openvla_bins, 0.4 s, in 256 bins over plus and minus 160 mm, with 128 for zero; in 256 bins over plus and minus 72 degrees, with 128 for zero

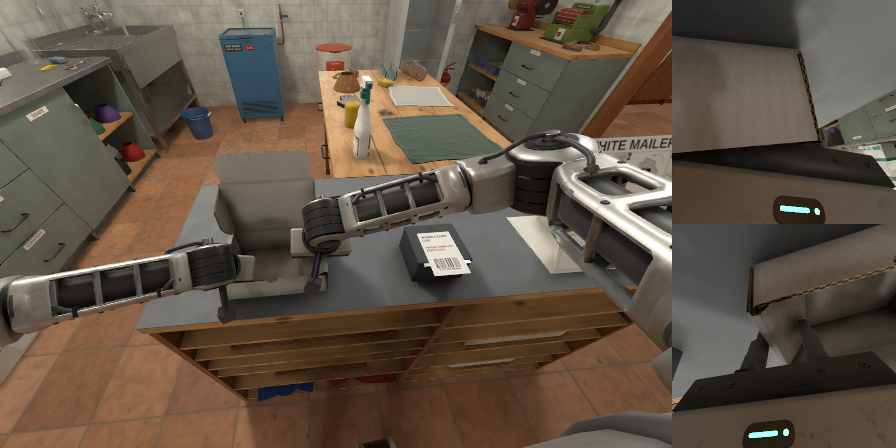R -40 69 563, -11 34 94, -99 3 -13, 41. L -242 101 575, -26 18 95, -97 -9 -25, 27. Base. Head -10 46. Camera 504, 0 -70 -72

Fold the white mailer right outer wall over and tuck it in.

132 141 147 128 134 122 63 128 128 128 128 128 128 63 128 128 128 128 128
